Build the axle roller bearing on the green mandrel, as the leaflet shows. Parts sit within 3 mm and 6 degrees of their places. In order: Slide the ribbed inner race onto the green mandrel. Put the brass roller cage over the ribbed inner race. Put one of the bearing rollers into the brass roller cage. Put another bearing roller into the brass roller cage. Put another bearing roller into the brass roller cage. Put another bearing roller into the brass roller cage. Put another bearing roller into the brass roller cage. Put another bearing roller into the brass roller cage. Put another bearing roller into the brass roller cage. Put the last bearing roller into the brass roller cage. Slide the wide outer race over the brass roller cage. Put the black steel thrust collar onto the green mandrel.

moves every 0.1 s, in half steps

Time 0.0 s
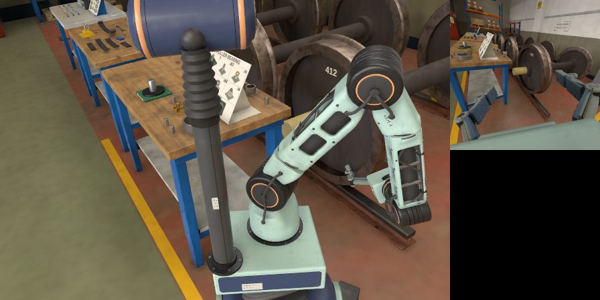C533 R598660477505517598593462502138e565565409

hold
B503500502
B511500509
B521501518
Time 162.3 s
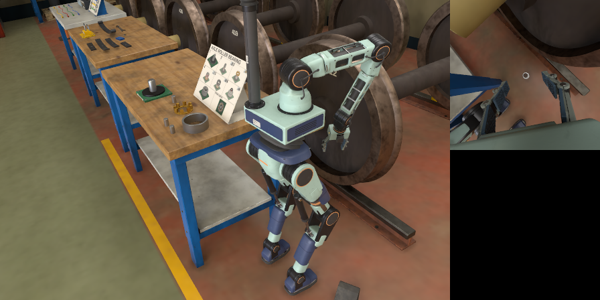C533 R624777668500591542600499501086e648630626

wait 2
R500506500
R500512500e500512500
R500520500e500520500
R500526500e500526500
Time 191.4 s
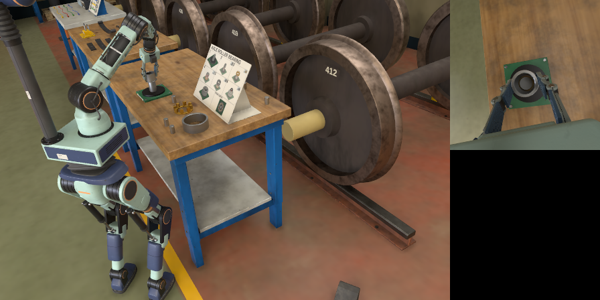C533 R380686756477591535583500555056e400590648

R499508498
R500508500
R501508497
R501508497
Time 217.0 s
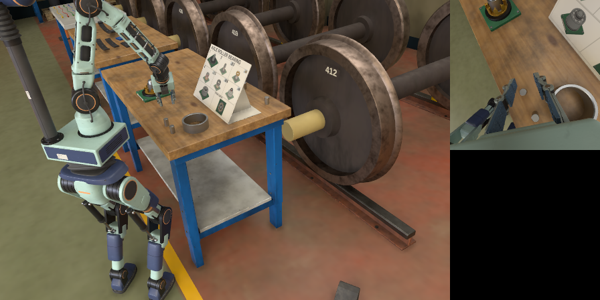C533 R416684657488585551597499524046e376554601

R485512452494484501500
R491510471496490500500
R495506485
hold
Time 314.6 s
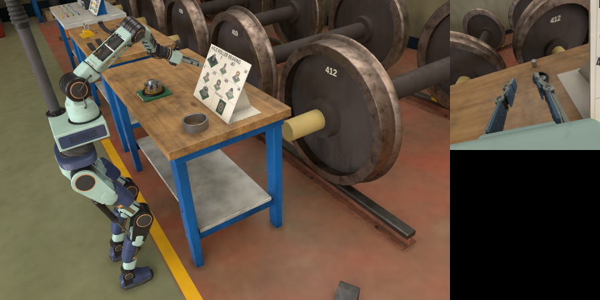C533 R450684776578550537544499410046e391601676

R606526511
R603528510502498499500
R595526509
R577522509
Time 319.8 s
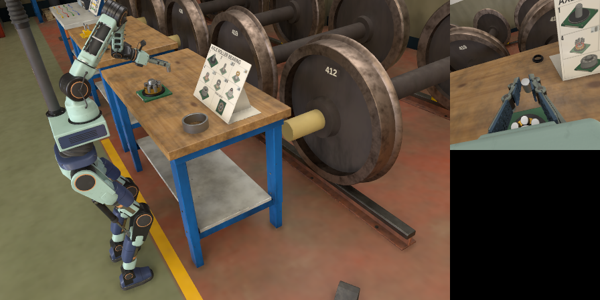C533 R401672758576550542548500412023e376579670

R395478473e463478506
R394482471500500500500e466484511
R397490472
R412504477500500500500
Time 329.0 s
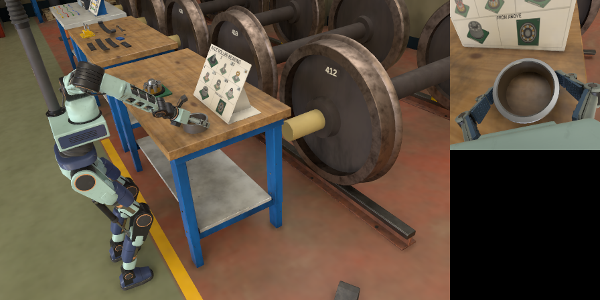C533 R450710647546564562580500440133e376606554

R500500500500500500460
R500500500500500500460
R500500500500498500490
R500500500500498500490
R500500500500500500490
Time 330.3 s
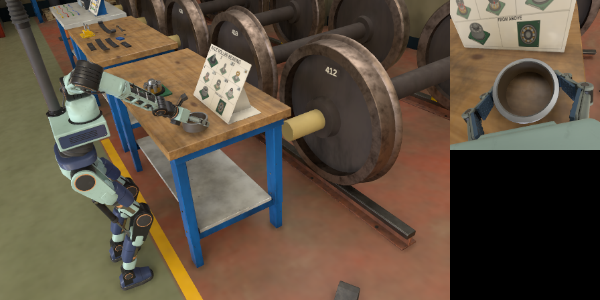C533 R450707647545564562580501440126e374603554

R494398507
R492390517
R490396531
R486408551
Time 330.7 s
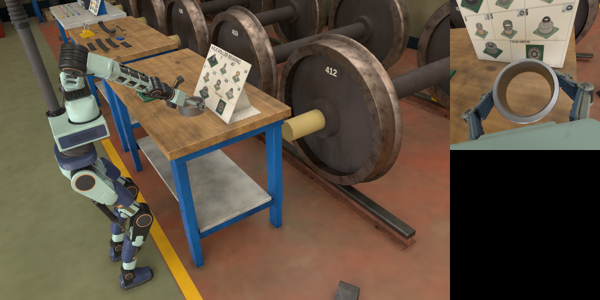C533 R449686651545565561580501440126e366588559

R480420566
R475444584
R473466594
R471484599e528450595
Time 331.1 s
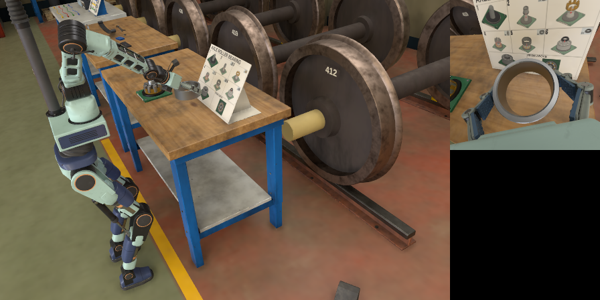C533 R444674668546564561580500440126e366574574

R468494598e531458600
R470498597e529466601
R469498596e522470606
R466496599
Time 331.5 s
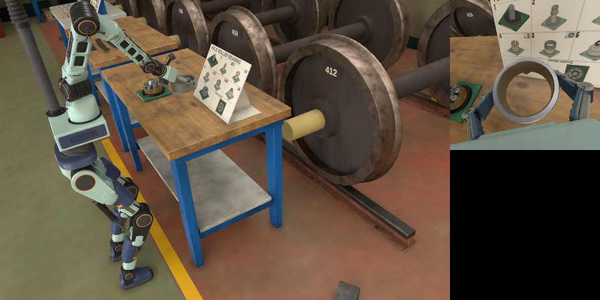C533 R437675690546564562580500440126e372565596

R464496598
R465496595
R463498592
R458498594
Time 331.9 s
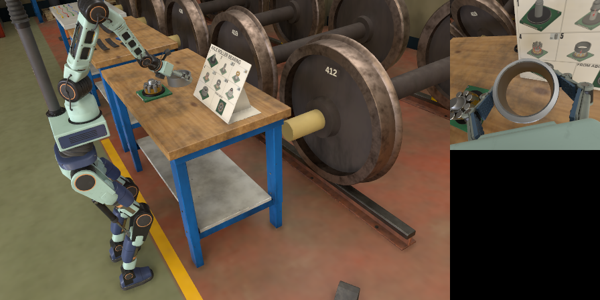C533 R429676712546564561580500440126e374562619

R457498593
R451498589
R445500587
R438502581
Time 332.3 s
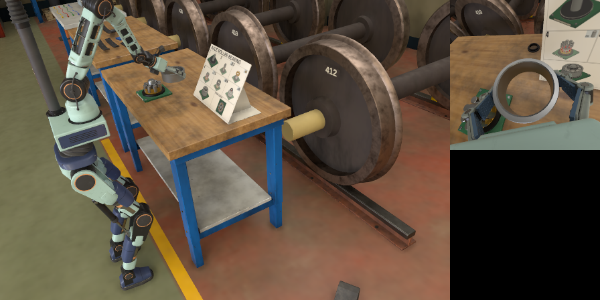C533 R418678732546564561580500440126e373562637

R430502578
R424504566e480510562
R417506558e478510558
R410510548e481512555
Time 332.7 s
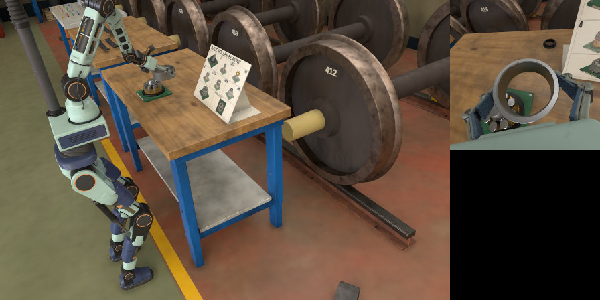C533 R401681748546564561580500440126e369565652

R412510543e484514551
R425512534e490516544
R440514528501496502500e493518536
R456520518e500522533
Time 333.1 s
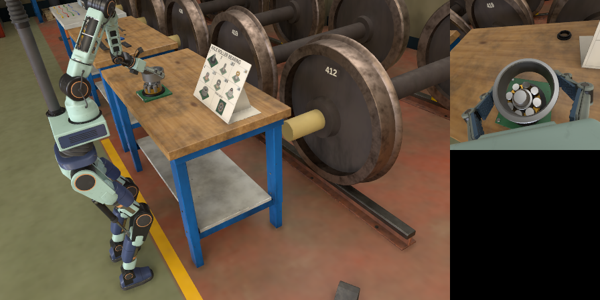C533 R386684755546564561580499440126e367569663

R471524509e505524531
R486518502e506520522
R495510498e502512510
Re500504504
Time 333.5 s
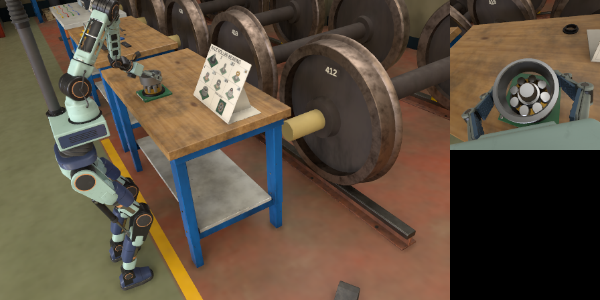C533 R381690758545564562581500441126e369573668

R498496496
hold
hold
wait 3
R497490497500502500500
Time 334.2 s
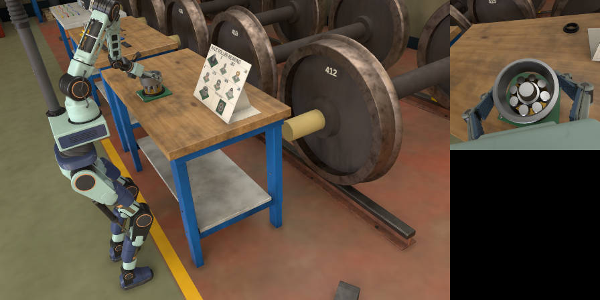C533 R381691758545564562581500441126e369573668

hold
hold
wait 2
R499498498
R499504498499500498500
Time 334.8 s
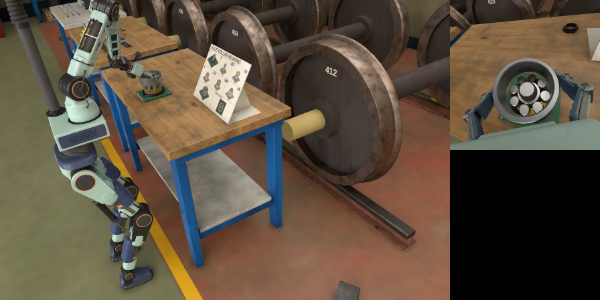C533 R381691758546564561580500440126e369573668

R499506498
R498504496
R498504496
R498504496
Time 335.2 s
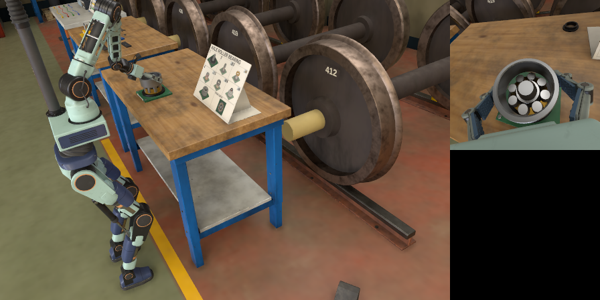C533 R381693758546564561580499440126e370575670

R497504499
R497504499
R498504496
R498504496
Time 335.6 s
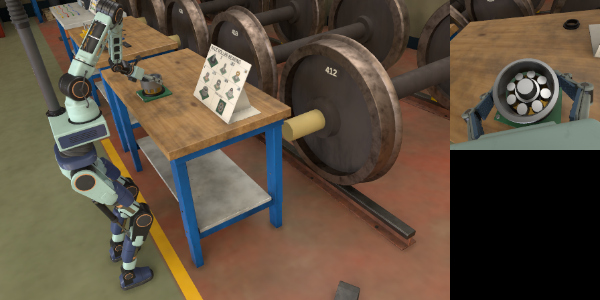C533 R381696758546564561580499440126e371577672

R498502496
R497504499
R499504498
R498504496
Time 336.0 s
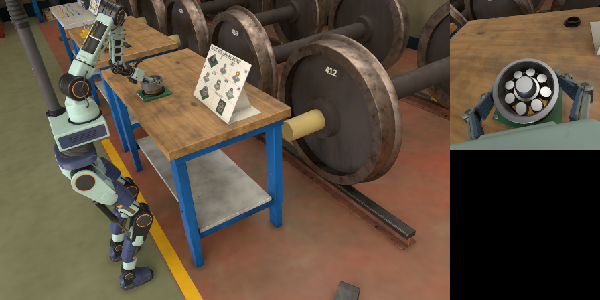C533 R381699758546564561580499440126e372579673

R498504496
R498504496
R499504498
R499504498
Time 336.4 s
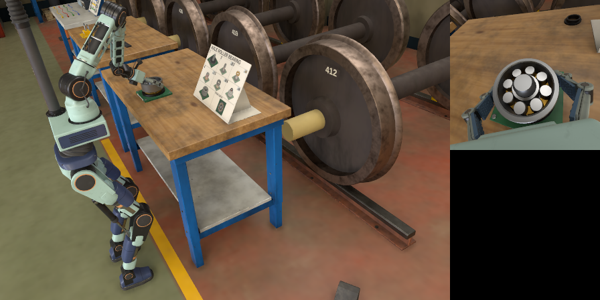C533 R381701758546564561580499440126e374581675

R498504496
R498504496
R498504496
R498504496
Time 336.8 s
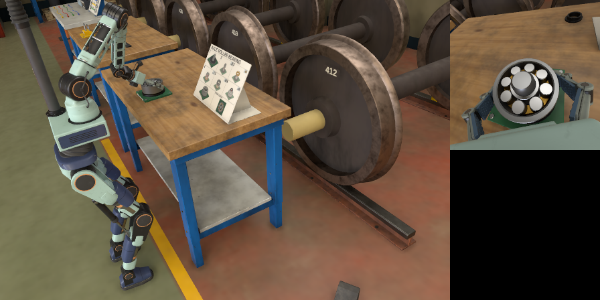C533 R381703758546564561580499440126e375583676

R498504496
R499504498
hold
hold
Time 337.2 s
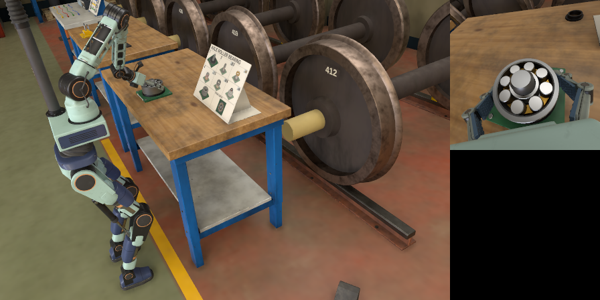C533 R381704758546564562580500441126e375584676

R499494498500500500500
hold
hold
hold
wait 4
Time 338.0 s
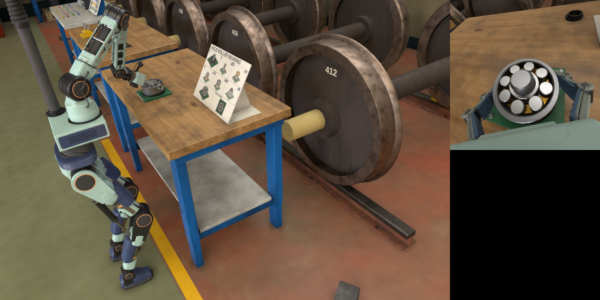C533 R381704758546564562580500441126e375584676

R499494498500500500510
R499498498
hold
R498506496
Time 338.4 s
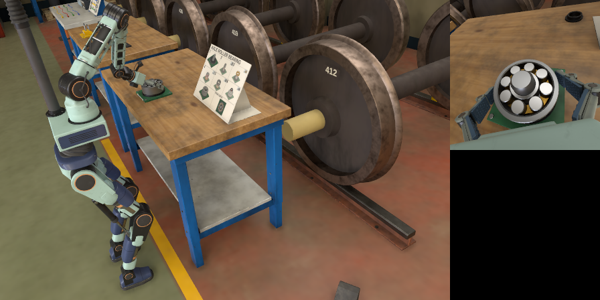C533 R381704758546564562580500441136e375584676

hold
R500494500
R499478498
R502454499
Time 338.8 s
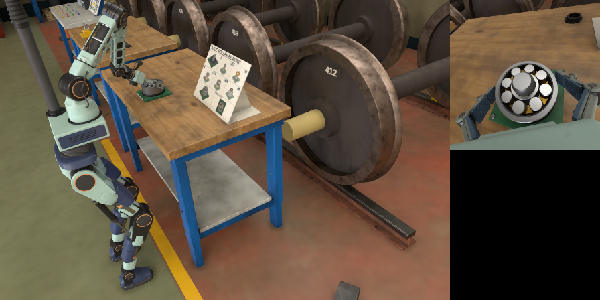C533 R381701757546564562580500440136e374582675

R504430500500502500460
R524426504501508497460
R552438507503516497460
R578460512505526496460
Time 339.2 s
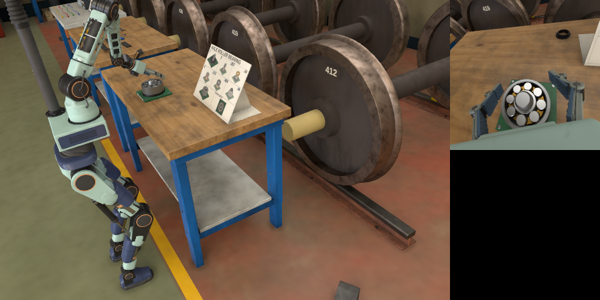C533 R389686759552562558575499434106e369572667

R594478514506532495470
R597498515506534495500
R602508515506534493500
R602512515506534493500
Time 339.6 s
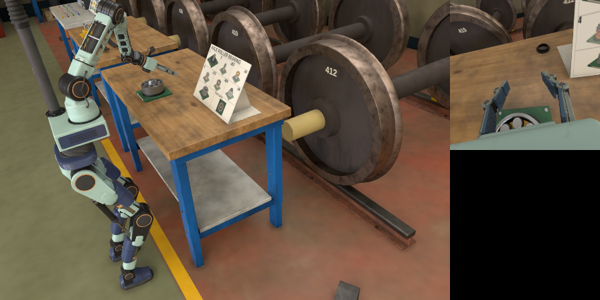C533 R408686762567558547558500418083e372578672

R600514516504532494500
R602516515503530492500
R600518516503526492500
R598520517504524494500
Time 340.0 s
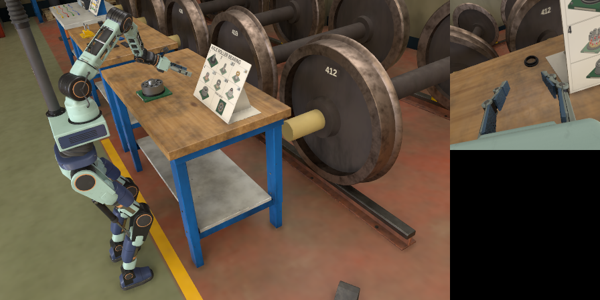C533 R433689766579553530535499406083e377589680

R600520516504522494500
R596522517502516495500
R596522517502512495500
R583520517501506497500
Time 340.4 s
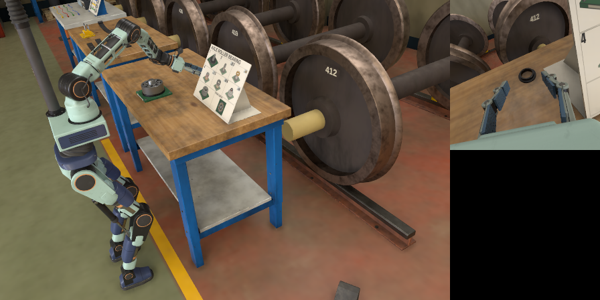C533 R454694770584550520523500403083e382604686

R564516515502502499500
R542510509
R525508506
R512504503
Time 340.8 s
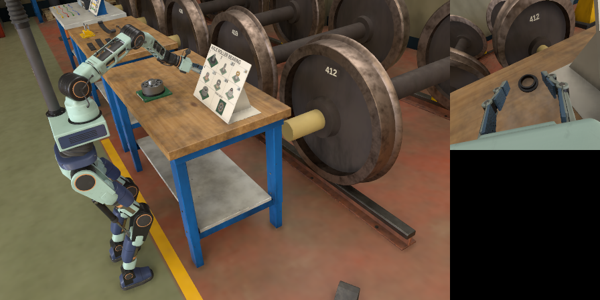C533 R462696772584550520523500403083e385611688

hold
hold
hold
R501500502
hold
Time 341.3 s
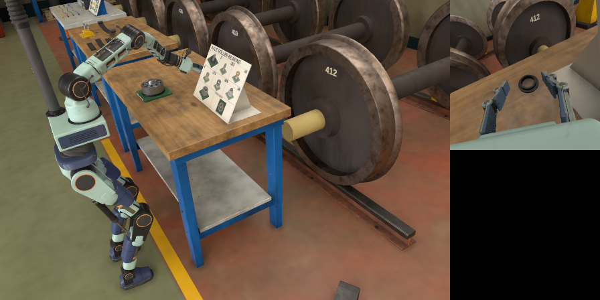C533 R463697772584550520523500403083e385611688

hold
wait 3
R499502503
hold
hold
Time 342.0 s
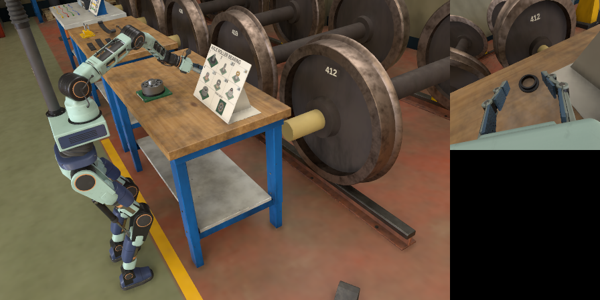C533 R462697772584550520523500403083e385612688

hold
R509512500
R520524504
R528534505
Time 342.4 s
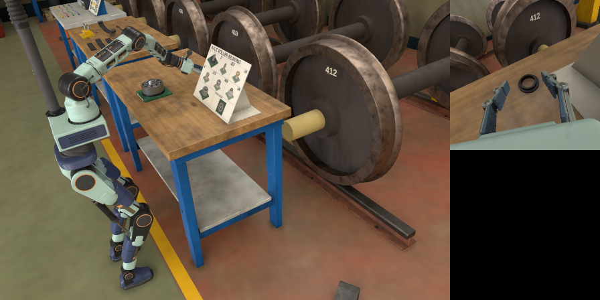C533 R464698772584550520523500403083e385615688

R531536505
R528532505
R525528506
R515520504
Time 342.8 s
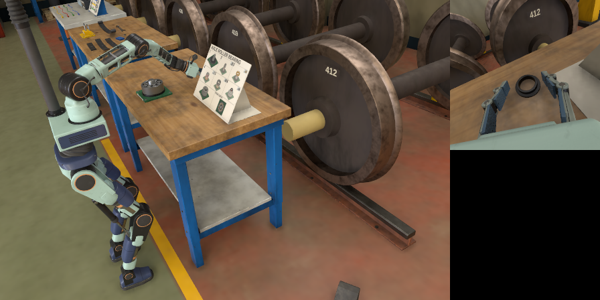C533 R471706774584550520523500403083e387624690

R510512502
hold
hold
R500500500500500500460
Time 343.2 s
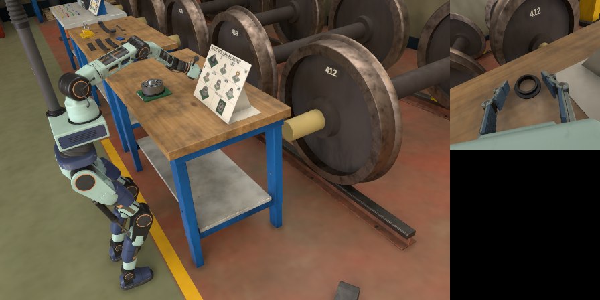C533 R472708774584550520523500403083e387626690

R500500500500500500460
R500500500500500500460
R500500500500500500460
R500500500500500500460
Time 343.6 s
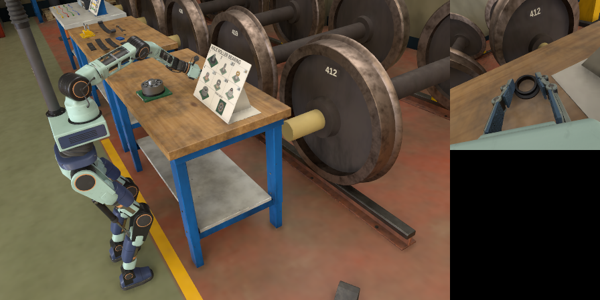C533 R472708774584550520523500403055e387626690

R500500500500500500490
R500500500500500500490
R500500500500500500490
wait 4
R498482501
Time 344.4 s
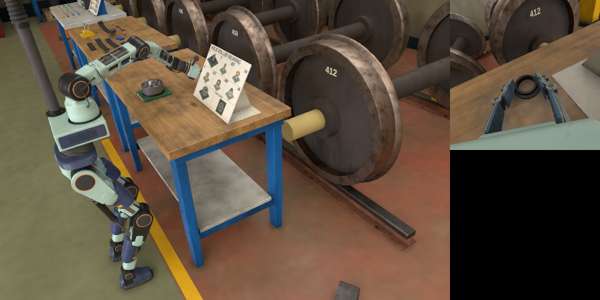C533 R472708774584550520523500403055e387626690

R491464500
R469444495500498500500
R441442487500496500500
R420448484500494500500
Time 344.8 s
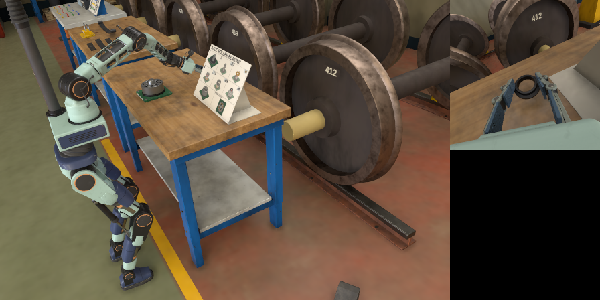C533 R463697772584550523526500403055e386613688

R406460482500492500500
R400470480499494498500
R401474482497494499500
R397476481498492501500
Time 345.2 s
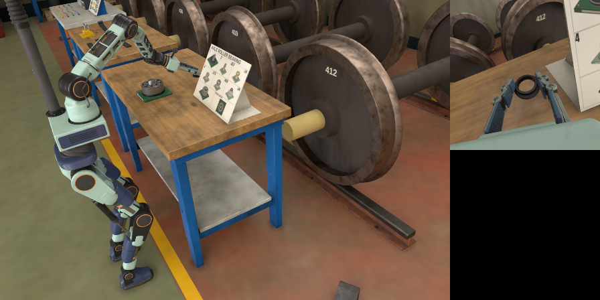C533 R442690768582550528532500405055e380598684

R398476479500494500500
R399480481500494500500
R398480483498492501500
R399478481498492501500
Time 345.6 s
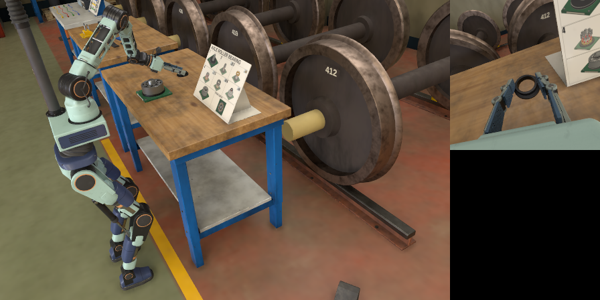C533 R420686763580550533538500407055e373587681

R400478480500494500500
R397478481500494500500
R396478480499492498500
R399480481499492498500
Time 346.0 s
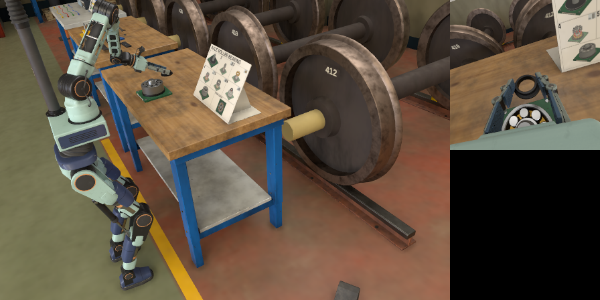C533 R398681758578550538543500410055e364579679

R401484482500494500500
R414492485498494501500
R432498487
R452508491500496500500
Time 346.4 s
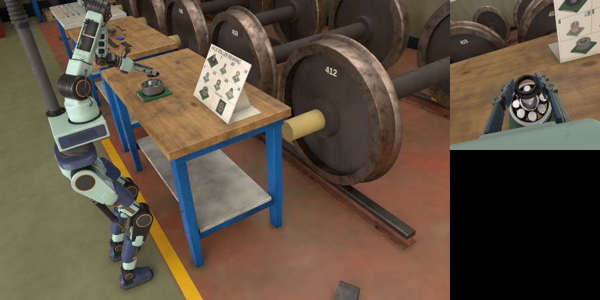C533 R382679755577550540547500411055e357576680

R464518494
R480520496
R493518499
hold
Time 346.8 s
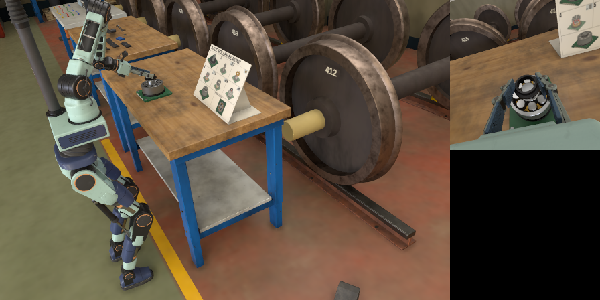C533 R377683754576550541548500412055e356578683

hold
hold
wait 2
R500502500
R500506500
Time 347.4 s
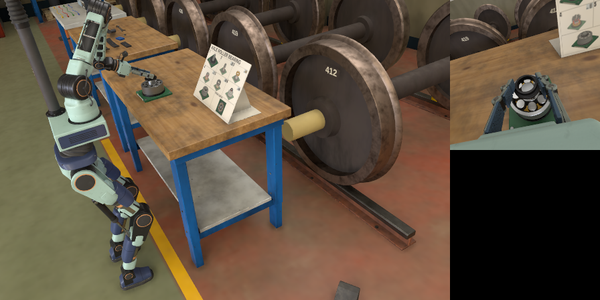C533 R377684754576550541548500412055e356578683

R502508499502500499500
R502510499
R500510500
R498510501
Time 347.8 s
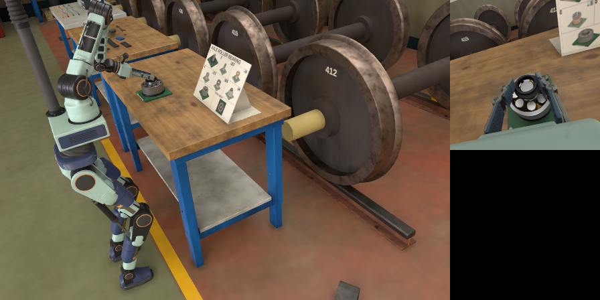C533 R377686754576549542548500412055e356580684

R498510501
R500510500
R500510500
R500510500
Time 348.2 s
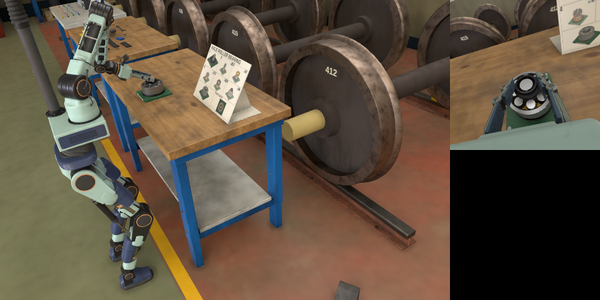C533 R377689754576550542548500412055e356582686

R500510500
R500510500
R500510500
hold
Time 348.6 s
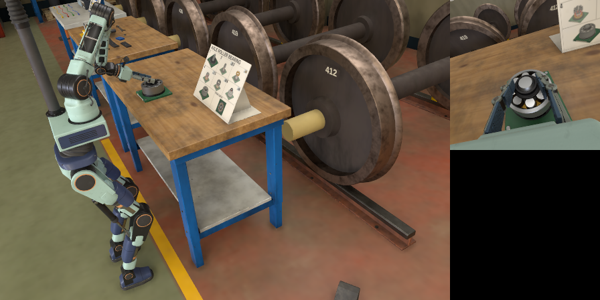C533 R377691754576549542548500412055e357583687

hold
hold
R500502500500500500519
hold
hold
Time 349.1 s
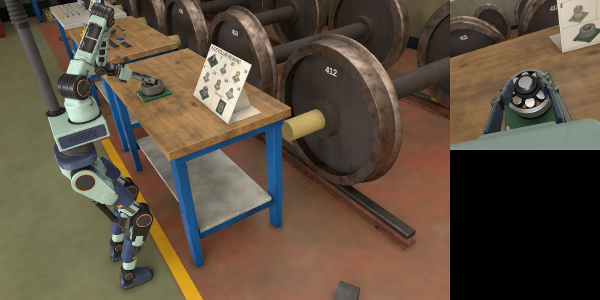C533 R377691754576549542548500412059e357584688

hold
hold
hold
R500492500
R500476500
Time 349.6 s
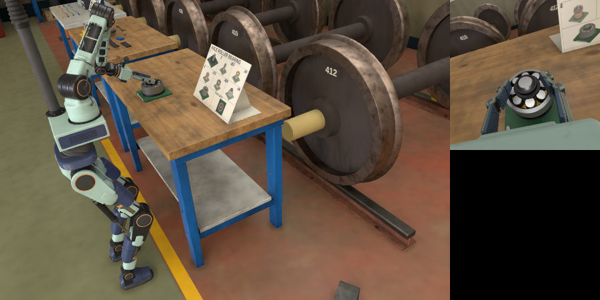C533 R377691754576549542548500412074e357583687

R494458496
R479444488
R460438479
R442440469e472458462
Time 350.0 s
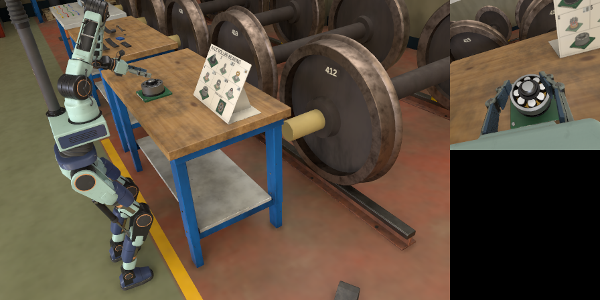C533 R374681753576549542548500412074e353575680

R433450465e469466470
R430456464e465470476
R438466467
R453476475
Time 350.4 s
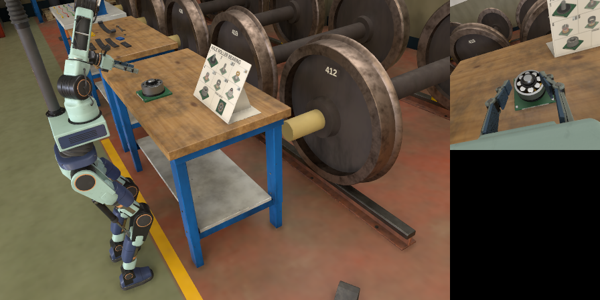C533 R358669744576549542548501412074e346568674

R468486484
R481492491
R489496494498500501500
hold
